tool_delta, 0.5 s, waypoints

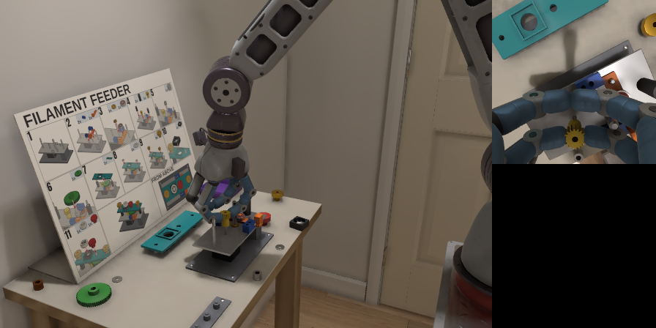R -52 412 773, -10 99 12, 79 0 62, 0, tips 18 -8 130, 18 5 130, -18 15 131, -18 -14 131. Base. Camera 495, 0 37 93, 100 1 0

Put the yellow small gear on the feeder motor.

R497500519500500500501t500501499i500498498m500496499r500503498 B500500500
